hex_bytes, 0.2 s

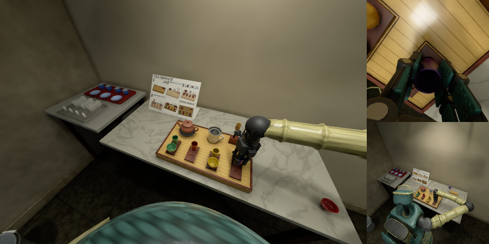R 285 559 335, 0 100 0, 100 0 4, 32. Base. Camera 654, 0 67 74, 100 0 0

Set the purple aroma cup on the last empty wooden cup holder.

7FC7FF840800800800CCB800800800
